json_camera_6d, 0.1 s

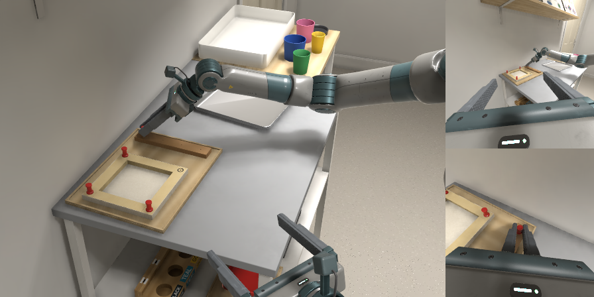R -226 -56 1562, -73 55 40, 1 -58 81, 16. L 45 153 898, -48 -37 79, 86 -39 34, 128. Base. Camera 1726, 0 -81 -58
{"right": {"position": [-0.226, -0.056, 1.562], "rotation": [-0.682, -0.601, -0.417, 0.014, -0.580, 0.814], "gripper": 0.016}, "left": {"position": [0.045, 0.153, 0.898], "rotation": [-0.184, -0.842, -0.508, 0.855, -0.392, 0.339], "gripper": 0.128}, "base": [0.000, 0.000, 0.000]}

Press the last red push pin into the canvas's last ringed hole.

{"right": {"position": [-0.220, -0.078, 1.535], "rotation": [-0.677, -0.600, -0.426, 0.005, -0.582, 0.813], "gripper": 0.000}, "left": {"position": [0.045, 0.153, 0.898], "rotation": [-0.183, -0.842, -0.508, 0.855, -0.391, 0.340], "gripper": 0.128}, "base": [0.000, 0.000, 0.000]}
